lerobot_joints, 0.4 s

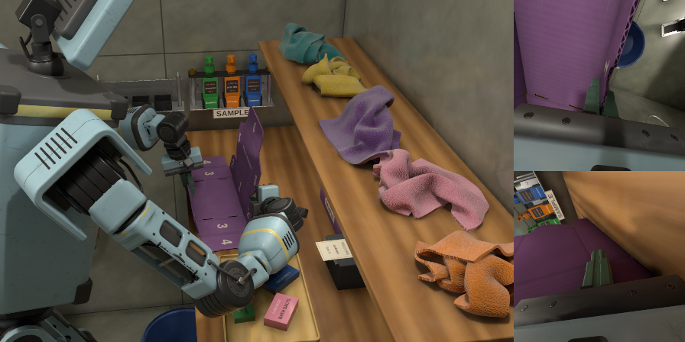R joints 50 29 -41 82 103 -49 24, 543 -68 57, 24 91 -34, -16 -30 -94, 0. L joints 60 31 -58 106 46 -93 -58, 462 135 16, 16 -8 -98, -88 43 -18, 3. Torso joints 468. Base. Camera -268 -1134 937, 52 68 -51, 80 -61 1
{"right_j1.pos": 50.0, "right_j2.pos": 28.9, "right_j3.pos": -41.1, "right_j4.pos": 82.0, "right_j5.pos": 103.4, "right_j6.pos": -49.0, "right_j7.pos": 24.4, "right_grip.pos": 0, "left_j1.pos": 60.0, "left_j2.pos": 30.7, "left_j3.pos": -57.6, "left_j4.pos": 105.7, "left_j5.pos": 46.1, "left_j6.pos": -93.2, "left_j7.pos": -58.0, "left_grip.pos": 3, "t1.pos": 468.5, "forward.pos": 0.0, "left.pos": 0.0, "turn_left.pos": 0.0}

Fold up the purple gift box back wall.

{"right_j1.pos": 52.8, "right_j2.pos": 36.0, "right_j3.pos": -44.3, "right_j4.pos": 86.9, "right_j5.pos": 94.3, "right_j6.pos": -48.2, "right_j7.pos": 37.6, "right_grip.pos": 0, "left_j1.pos": 63.9, "left_j2.pos": 26.0, "left_j3.pos": -58.6, "left_j4.pos": 97.2, "left_j5.pos": 51.6, "left_j6.pos": -100.5, "left_j7.pos": -59.9, "left_grip.pos": 0, "t1.pos": 468.4, "forward.pos": 0.0, "left.pos": -0.1, "turn_left.pos": 0.0}
